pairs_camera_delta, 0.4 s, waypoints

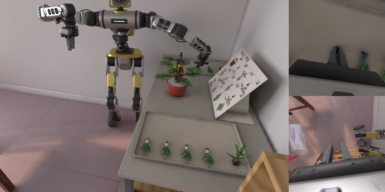R -446 -297 1010, -17 80 57, 17 -55 82, 25. L 447 -247 1384, 0 38 93, 100 9 -4, 8. Base. Camera 1376, 1 -83 -56

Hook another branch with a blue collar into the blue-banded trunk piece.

R: rotation rx=+0.0 ry=+0.1 rz=-0.1 | L: position x=-2 y=-26 z=-22 rotation rx=-0.6 ry=-0.8 rz=-1.6 grip=-8 | base forward=+0 left=+0 turn_left=+0.0
